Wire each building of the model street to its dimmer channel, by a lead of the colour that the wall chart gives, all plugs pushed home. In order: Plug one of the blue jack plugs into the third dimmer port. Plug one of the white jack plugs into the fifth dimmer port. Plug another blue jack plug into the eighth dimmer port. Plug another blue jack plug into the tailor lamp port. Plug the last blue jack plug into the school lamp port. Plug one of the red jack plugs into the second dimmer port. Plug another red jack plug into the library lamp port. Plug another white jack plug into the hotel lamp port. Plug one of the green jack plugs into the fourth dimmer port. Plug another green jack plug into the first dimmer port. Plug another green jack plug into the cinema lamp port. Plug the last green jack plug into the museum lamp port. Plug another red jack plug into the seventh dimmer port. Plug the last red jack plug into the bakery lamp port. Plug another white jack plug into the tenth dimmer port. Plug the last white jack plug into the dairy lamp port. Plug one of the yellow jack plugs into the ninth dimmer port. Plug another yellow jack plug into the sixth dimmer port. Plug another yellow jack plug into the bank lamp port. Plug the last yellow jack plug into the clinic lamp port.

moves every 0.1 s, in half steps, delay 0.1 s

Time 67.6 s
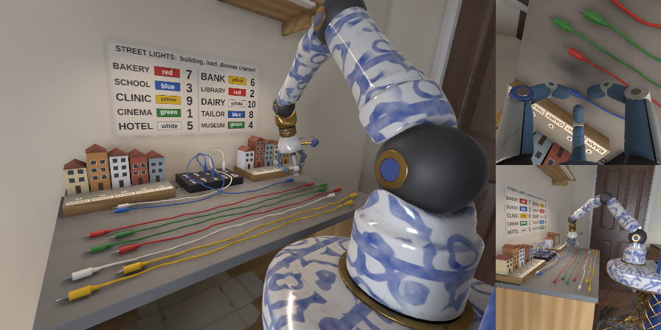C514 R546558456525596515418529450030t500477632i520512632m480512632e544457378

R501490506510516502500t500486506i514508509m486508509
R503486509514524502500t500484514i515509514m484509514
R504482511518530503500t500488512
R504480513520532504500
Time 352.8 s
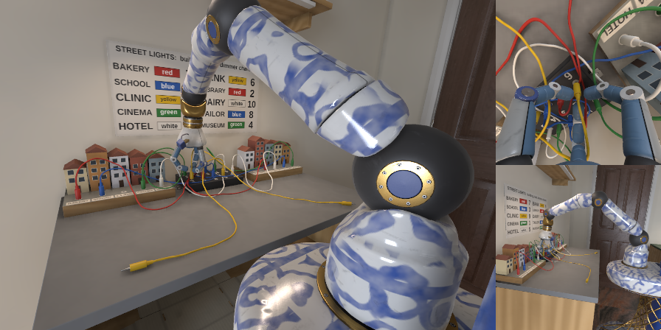C514 R455554433493599510421488560016t500485633i514508633m486508633e493467357

Rt500504500i496498500m505497500
R500502500t500504500i496497500m505497500
R500502500t500505500i496497500m505497500
R500504500t500505500i496497500m505497500
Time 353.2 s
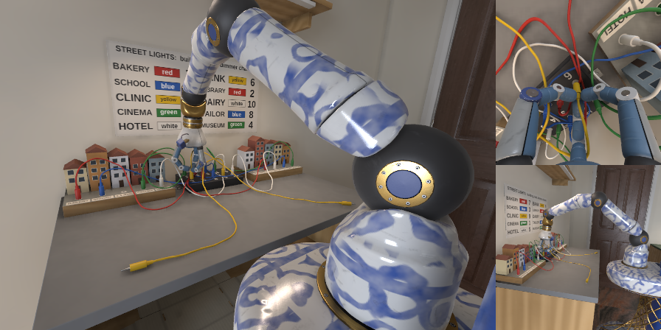C514 R455554434493599509421488560006t500489633i511506633m491505633e493467358

R500506500t500500499i495498500m501500500
R500510500t500503498i496498497m505497496
R500516500t500510493i488493490m513492489
R500518500t500516489i482490483m520488482
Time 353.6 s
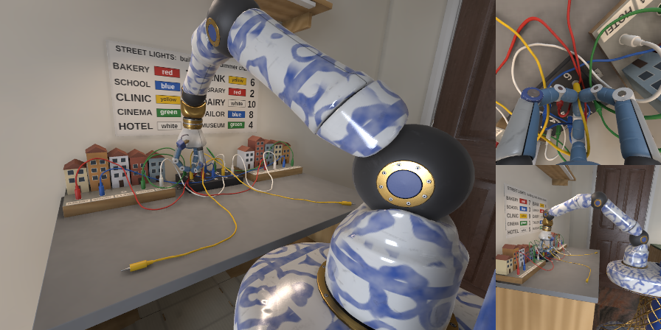C514 R455555434492599510421488560002t500490632i508505633m493504633e493467358

R500520500t500517487i479488480m522487479
R500524500
R500524500t500516488i480488481
Rm521487480
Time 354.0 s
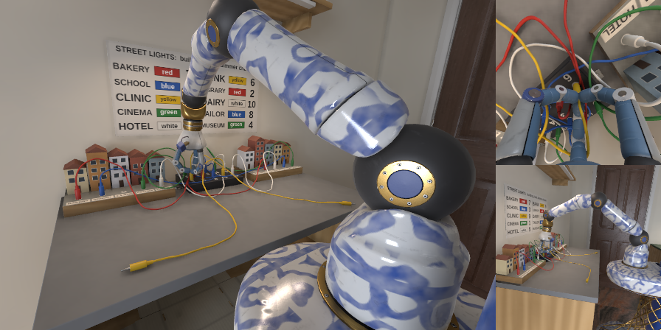C514 R455556434492599510421488559001t500492631i508505632m493504632e493468358

hold
hold
R500522500
hold
hold
R500524500
hold
hold
R500526500
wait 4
R500512500t500513490i482490484m519489483
R500500502t500503496i492495493m508495492
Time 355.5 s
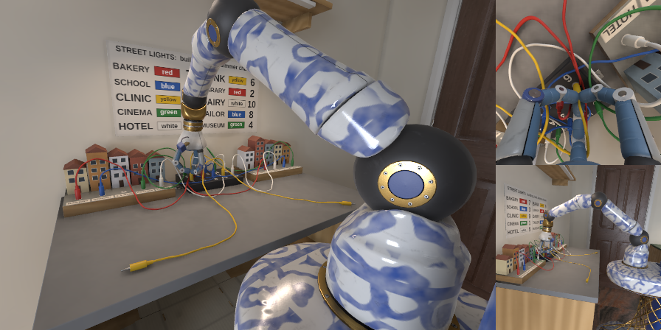C514 R455556433492599510421487559001t500492631i508505632m493504632e493468358

R498498502t500492501i504503499m495503499
R500498500t500488502i509506501m489506501
R500496500t500488502i511507502m488508502
R502492498t500489502i508505502m489507502
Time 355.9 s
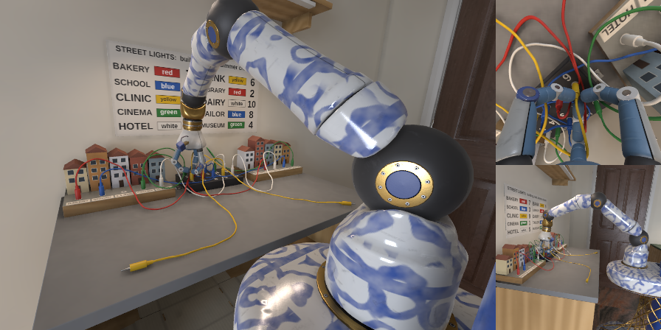C514 R455555434492599509421488560019t500482633i515509632m485508632e493468358

R502490498t500497500i503502501
R502490498t500501499
hold
hold
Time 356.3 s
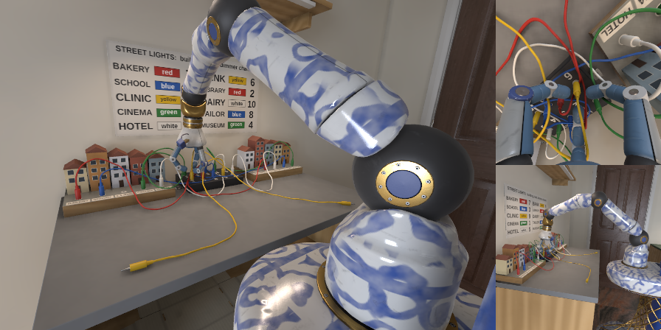C514 R455554433493599509421488560028t500479632i518511633m479512633e494467358

Rm501500500
Rm502499500
Rt500502500i497498500
Rt500504500i495497500m504497500
Rm504497500
R500502500t500504501i495497500m505497500
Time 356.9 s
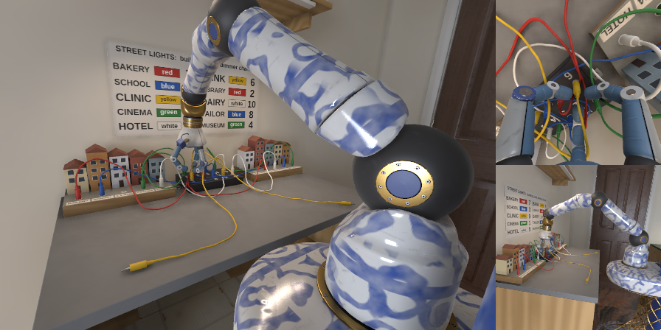C514 R455554433493599509421488560020t500483632i514508633m483510633e493467358

Ri495497500m505498500
Rt500504500i495497500m505498500
R500502500t500505500i495497500m505497500
Ri495497500m505497500
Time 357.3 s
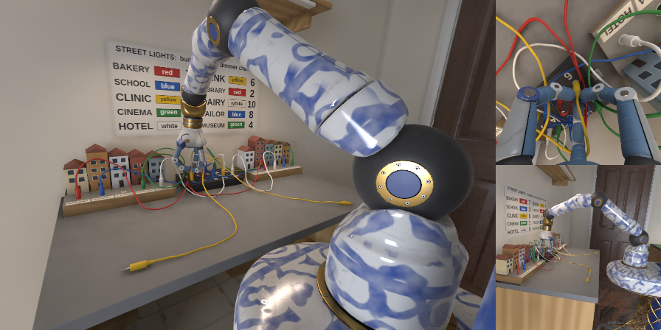C514 R455554433493599509421488560010t500486633i510505633m488507633e493467358

R500504500t500505500i495497500m505497500
R502508500t500500499i497498500m505497500
R502512500i500500499m503498499
R500516500t500507495i491494492m508495493
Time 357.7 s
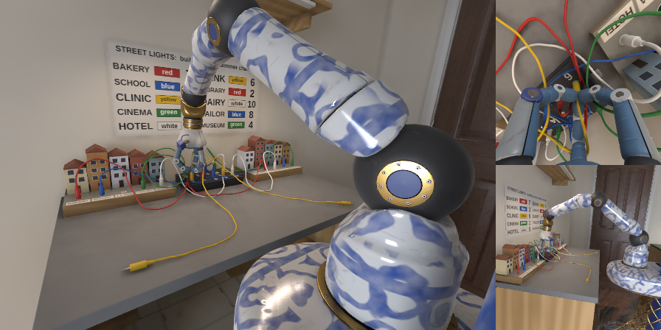C514 R455555433492599510421488559002t500489632i506504634m492504633e493467358

R500520500t500513492i483490485m515491486
R500520500t500518488i478487479m520488480e490510498
R500522500
R500522500
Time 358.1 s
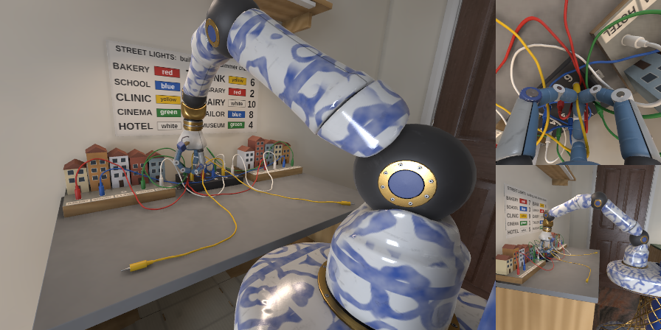C514 R455556433492599510421488560002t500489632i506505632m493505632e493468358

R500522502
hold
hold
R500506500500500498500
R500492500
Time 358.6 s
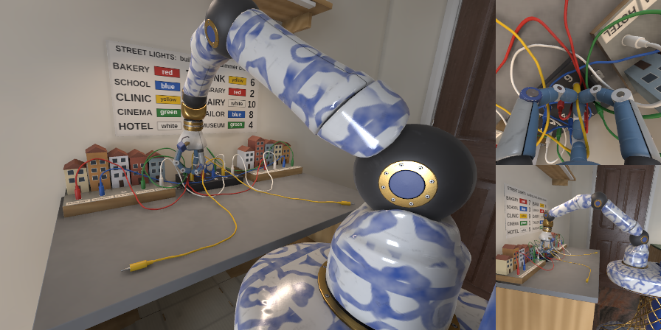C514 R455556433492599510421488560002t500489632i507505632m493505632e492468357

R500486502
R500482502t500516488i480487480m519488482
R500480500t500517486i478487478m520488480
R500480500t500518485i478486476m521487478
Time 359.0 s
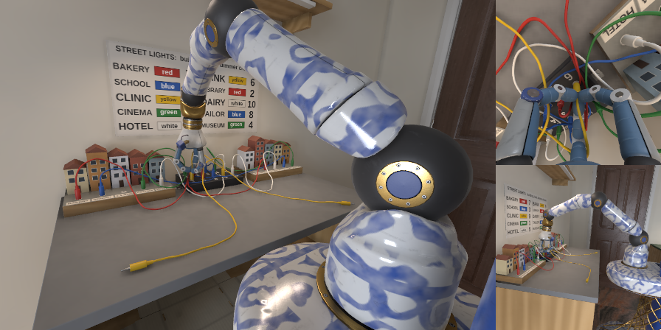C514 R455553433493599510420489560001t500490634i506504634m493505633e493467357

R500484500
R500488500t500515489i481489482m517490484
R500488498t500514490i483489484m516490486
R500492500
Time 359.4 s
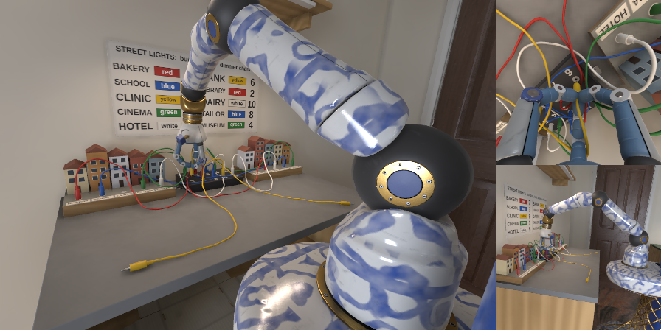C514 R455550433493599510421488560001t500490634i506504634m493505633e493466356

hold
hold
hold
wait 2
R501504494
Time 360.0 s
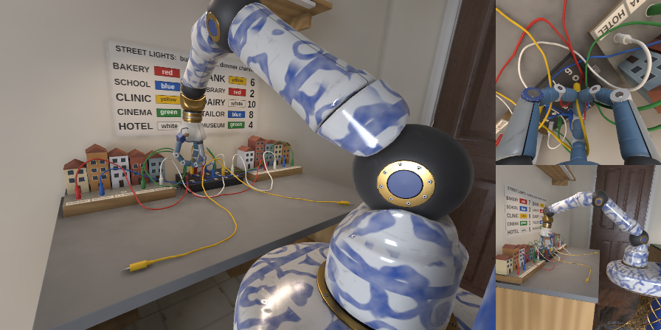C514 R455549433493599510421488560001t500490634i506504634m493505633e494466356

R502508492
R501510496
R502512502
R501510506
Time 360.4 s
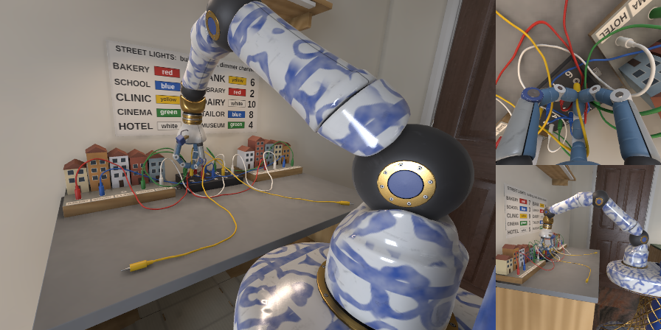C514 R455551433493599510420488560001t500490634i506504634m493505633e493465356

R501510506
R500510502
R500510500t500514489i482489483m517490484
R498510500t500516488i480488481m519489482
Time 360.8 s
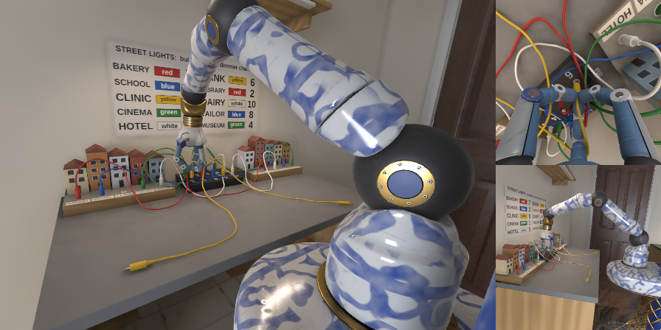C514 R455553433493599510420488560001t500490634i506504634m493505633e493467357

R498510500t500517486i478487478m520488479
Rt500518485i477486476m521487478
hold
hold
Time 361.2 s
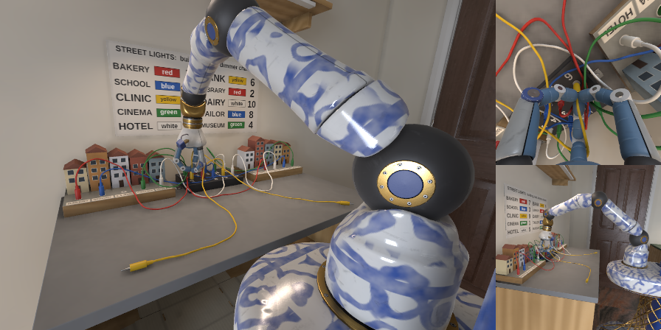C514 R455554433493599510420488560001t500490634i506504634m493505633e493467357

R500510502
R500516502
R500520500
R500522500
R500522500
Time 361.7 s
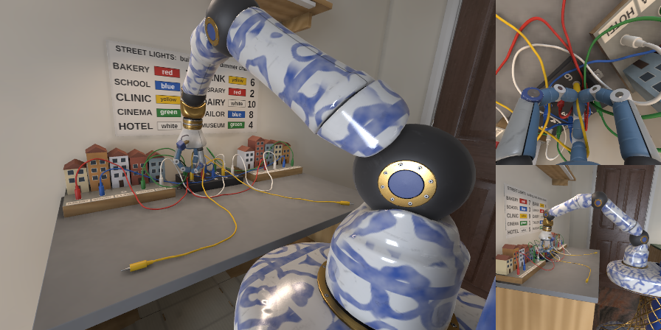C514 R455555433493599510421488559001t500490633i506504634m493505633e492468357

R500514500
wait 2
R500508500t500515488i480488480m519488482
R500504500t500505494i492495490m507495491
R500500500t500493498i507503497m493503498
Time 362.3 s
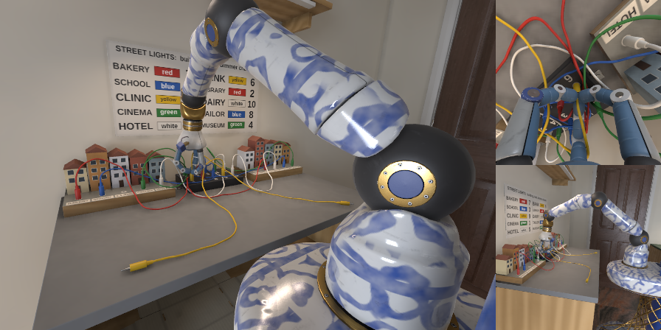C514 R455556433493599510421488560001t500490633i506504634m493505633e493468357

R500496500t500488500i513507499m488506500
R500486500t500487502i515508501m487507501
R500482500t500493501i510505502
R500476500t500498500i504502501m497502501
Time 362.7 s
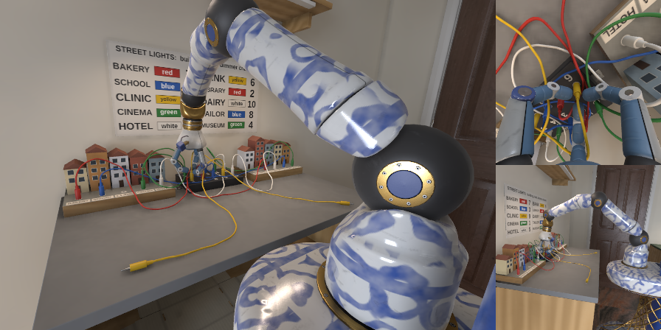C514 R455554433493599510421488560026t500478633i518511632m482510632e493467357

R502464500
R502436500t500501500i499500500
R508414500498498498500
R540414494497494493500m500500499
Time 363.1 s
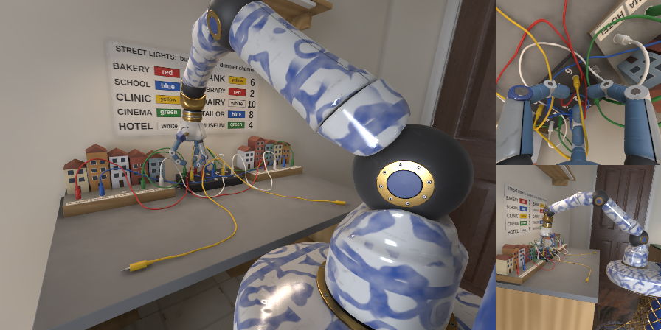C514 R455547433493599510421488560029t500477633i520511633m480511634e494465356

R579434485498490491500
R608464479496486489500e541450472
R621488478495486487500e540456474
R625500477495486487500e543460478
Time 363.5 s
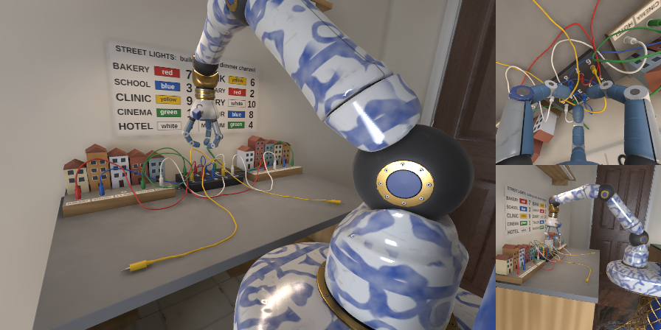C514 R470532431497600509416493554028t500478633i519511633m481511633e502455351

R632500476495484487500e545462479
R630500476493484486500
R629502478493486486500
R629502478493486486500
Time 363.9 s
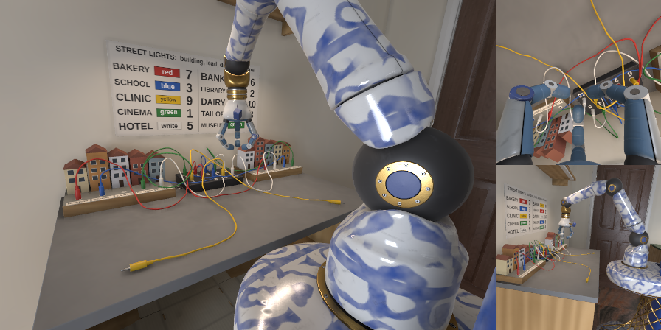C514 R497532426505600505410502544028t500478633i519511633m481511633e512447346

R632502476493484486500
R630510476493484486500
R627520477493486486500
R625532479493486486500
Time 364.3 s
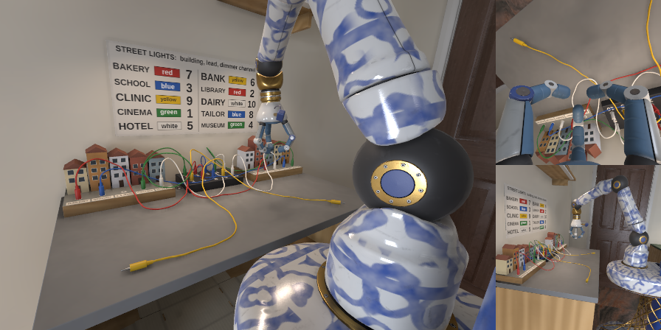C514 R524533421513599502407511534028t500478633i519511633m481511633e522442344

R621544478493486486500
R615556479492486488500
R608564479492488488500
R600566482494488489500
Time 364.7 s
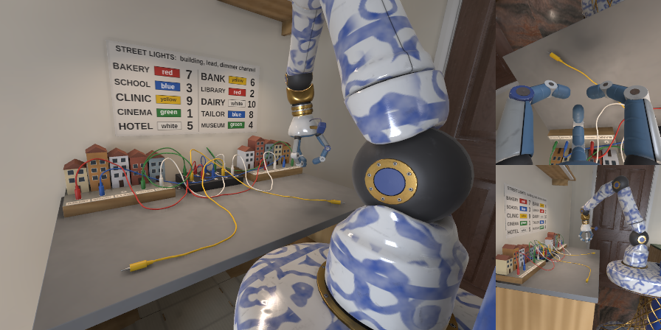C514 R553544416522598498405522522028t500478633i519511633m481511633e528442349

R589564484496488491500
R572554486495492493500e502520539
R555542489497494495500e500518531
R534526493499496496500e500512518
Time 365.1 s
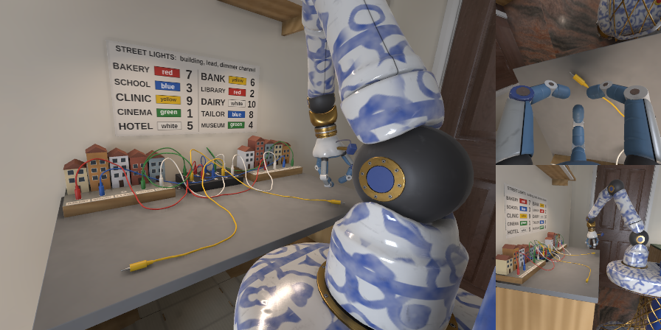C514 R570556412527596496405527515028t500478633i519511633m481511633e529446356

R517512495
R506504499
hold
hold
